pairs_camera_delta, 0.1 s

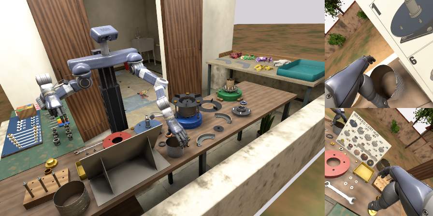R -580 53 1062, 9 88 47, 59 33 -74, 84, tips 15 -3 124, 24 96 126, 6 97 125, -10 40 66, -21 40 59. L 75 201 1091, 9 88 47, -55 -35 76, 96, tips 15 30 111, 21 -124 111, 4 -125 112, -13 -125 109, -30 -120 89. Base. Camera 782, -9 -88 -47

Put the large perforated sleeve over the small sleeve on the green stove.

R: position x=+0 y=+0 z=+0 rotation rx=+0.0 ry=+0.0 rz=+0.1 grip=+1 thumb thumb_x=+0 thumb_y=+0 thumb_z=+0 index index_x=+0 index_y=+0 index_z=+0 middle middle_x=+0 middle_y=+0 middle_z=+0 ring ring_x=+0 ring_y=+0 ring_z=+0 little little_x=+0 little_y=+0 little_z=-1 | L: position x=+1 y=+11 z=+7 rotation rx=-0.1 ry=-0.2 rz=-0.2 thumb thumb_x=+0 thumb_y=-1 thumb_z=+1 index index_x=+0 index_y=+1 index_z=+1 middle middle_x=+0 middle_y=+0 middle_z=+0 ring ring_x=+0 ring_y=+0 ring_z=+0 little little_x=+0 little_y=+0 little_z=+0 | base forward=+0 left=+0 turn_left=+0.0
